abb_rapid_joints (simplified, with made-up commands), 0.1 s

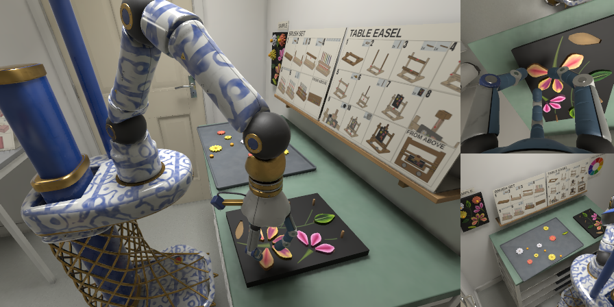R joints 47 33 -5 97 3 49 -97, 370 -378 73, 0 -2 -100, 71 70 -1, 40, tips 0 -27 147, 24 14 146, -24 14 147. Torso joints 528. Base. Camera 260 -673 470, 14 86 -49, 98 -20 -6
MoveAbsJ [46.7,32.7,-5.0,97.0,3.0,49.5,-97.2], v10, fine, tool0;
g_MoveTo 39.5;
Set_thumb [0.0,-27.3,146.6];
Set_index [24.5,14.1,146.4];
Set_middle [-24.0,14.0,146.6];
Set_torso [528.0];
Set_base [0.0,0.0,0.0];

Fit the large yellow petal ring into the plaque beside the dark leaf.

MoveAbsJ [44.3,28.6,-5.5,100.2,2.6,50.9,-93.7], v200, fine, tool0;
g_MoveTo 39.8;
Set_thumb [0.0,-27.7,146.6];
Set_index [24.0,14.0,146.4];
Set_middle [-24.7,14.0,146.8];
Set_base [0.0,-0.2,0.0];
